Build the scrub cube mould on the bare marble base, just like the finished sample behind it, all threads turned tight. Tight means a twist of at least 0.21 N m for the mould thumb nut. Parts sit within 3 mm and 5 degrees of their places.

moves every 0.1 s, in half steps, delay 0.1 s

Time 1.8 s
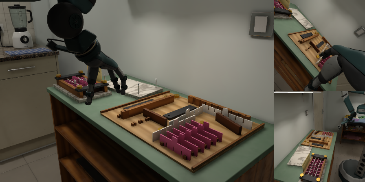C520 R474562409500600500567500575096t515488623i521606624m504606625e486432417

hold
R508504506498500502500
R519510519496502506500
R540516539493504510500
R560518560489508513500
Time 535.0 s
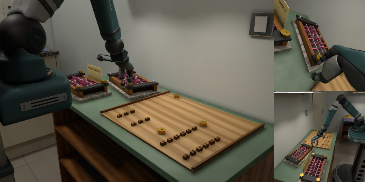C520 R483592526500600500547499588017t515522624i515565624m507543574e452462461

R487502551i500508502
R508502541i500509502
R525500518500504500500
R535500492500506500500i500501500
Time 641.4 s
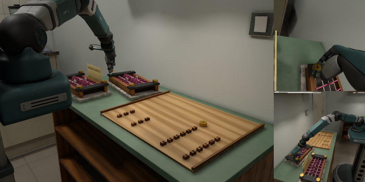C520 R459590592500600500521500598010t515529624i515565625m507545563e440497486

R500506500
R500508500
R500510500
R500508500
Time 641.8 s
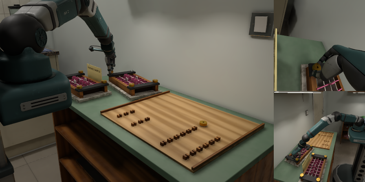C520 R459592592500600500521500598011t515529624i515565625m507545563e440498487

R500504500
hold
R498502500
hold
R500502500502504502500
R502502498505520514500
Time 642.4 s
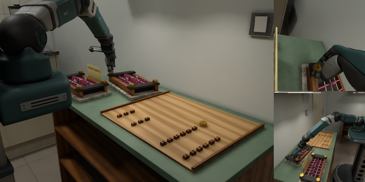C520 R459592592499600500522500598011t514529624i515565625m507545563e440498487

R504502498509536525500
R504502496510544531500
R504502496514544531500
R504504494518544531500
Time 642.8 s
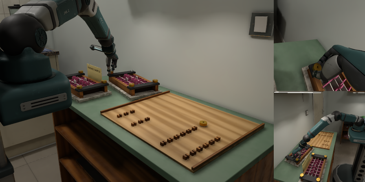C520 R459592592481598511548500588010t513529624i515565625m507545563e441496486

R504504492522546533500
R504506492528544534500t504511498
R502506492528538530500
R502504494517522519500
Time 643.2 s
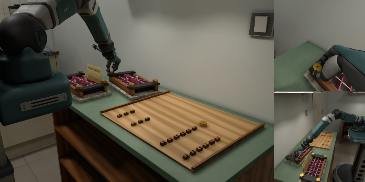C520 R459592591467587536572499569010t514530624i515566625m507545563e442492484

R500502498505508508500
R500502500
hold
R500502500500500500500t502507498i501492498
Rt500502500i500498500
Rt500499500i500502500
Rt500497500i500504500
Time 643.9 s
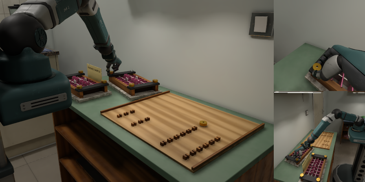C520 R459592591465585539575500566012t514529624i515567625m507545563e442492484

Rt500492500i500506500m500500501
R502500500t501492500i500506500m500499505
Rt501495500i500502500m500499506
Rm500500506
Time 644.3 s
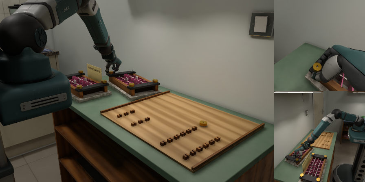C520 R459593591465585539575500566022t515521624i515573625m507544567e442492484

Rm500500506
Rm500500505
Rm500499504
Rm499500502
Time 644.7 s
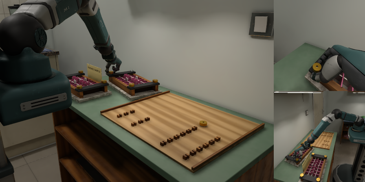C520 R459593591465585539575500566021t515521624i515572625m507544573e442492484

R500500500496496496500
R498498504485480483500
R496498508474464472500
R496496508472458468500
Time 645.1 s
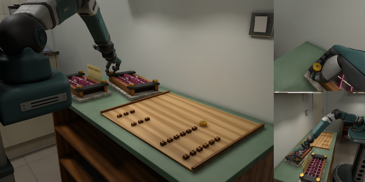C520 R459593592470592526566500576022t515521624i515572625m506544574e442493485

R498496506476456466500
R498496504482456469500
R494498504484456469500
R492496504488456469500
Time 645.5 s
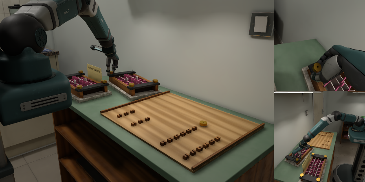C520 R459593592488599505538500592022t515521624i515572625m506544574e441497486

R494498502492460473500
R496498500495476484500
hold
hold
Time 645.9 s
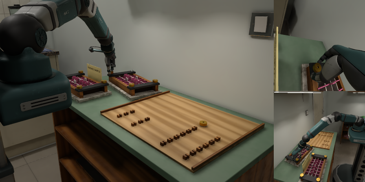C520 R459592592500600500520500598022t515521624i515572625m506544574e440498487

R502500500
R500500498
R495498492
R493496482
R514498469500504500500
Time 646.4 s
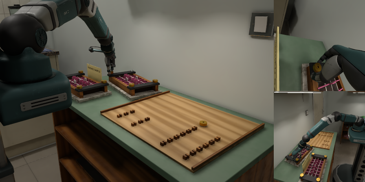C520 R458592591500600500520500598022t515521624i515572625m506544574e440495486

R530498462500506500500
R527500454
R507500458i501492499
R482500475500498500500i501494499
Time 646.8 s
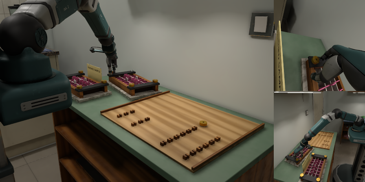C520 R462592584500600500523500597023t515521624i514576626m506544574e442490484

R466502498500496500500i500498500
R457502519498494500500i500501500
R456502535498492500500i500504501
R467502546i500508502
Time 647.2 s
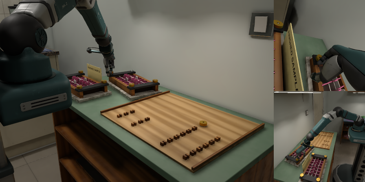C520 R455591583500600500520500598018t515521624i516564624m506544574e438489484

R493504544500498500500i499510502
R518502525500502500500
R536500502500506500500i500501500
R543500481500508500500i500498500
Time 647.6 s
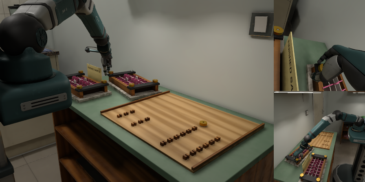C520 R455592590500600500519500598022t515521624i515574626m506544574e439495486

R542500465500508500500
R529500454i499494499
R509500456500502500500i500491499
R482500475500498500500i500492499
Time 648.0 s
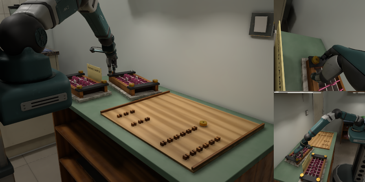C520 R462592583500600500523500597023t515521624i515574626m506544574e442489483

R464500496500494500500i500498500
R457500519500492500500i500501500
R456502535500492500500
R469504546i500508501
